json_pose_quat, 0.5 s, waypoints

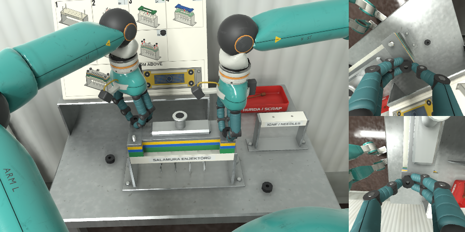R 417 -108 187, -1 1 -100, 97 -26 -1, 15, tips 0 -17 145, 12 16 145, -12 16 145. L 547 77 187, 0 0 -100, 83 55 0, 15, tips 0 17 145, 12 -15 146, -12 -15 147. Base. Camera -24 165 692, 71 -24 -66, -36 -93 -5
{"right": {"position": [0.417, -0.108, 0.187], "rotation": [0.005, -0.793, -0.609, 0.001], "gripper": 0.015, "thumb": [0.000, -0.017, 0.145], "index": [0.012, 0.016, 0.145], "middle": [-0.012, 0.016, 0.145]}, "left": {"position": [0.547, 0.077, 0.187], "rotation": [0.000, -0.473, -0.881, 0.001], "gripper": 0.015, "thumb": [0.000, 0.017, 0.145], "index": [0.012, -0.015, 0.146], "middle": [-0.012, -0.015, 0.147]}, "base": [0.000, 0.000, 0.000]}

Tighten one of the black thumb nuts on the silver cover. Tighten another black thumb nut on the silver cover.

{"right": {"position": [0.418, -0.108, 0.188], "rotation": [0.005, -0.997, -0.072, 0.001], "gripper": 0.000, "thumb": [0.000, 0.001, 0.136], "index": [0.012, 0.003, 0.140], "middle": [-0.012, 0.004, 0.141]}, "left": {"position": [0.546, 0.075, 0.186], "rotation": [0.000, -0.883, -0.470, 0.001], "gripper": 0.000, "thumb": [0.000, -0.004, 0.135], "index": [0.012, 0.000, 0.140], "middle": [-0.012, 0.001, 0.140]}}
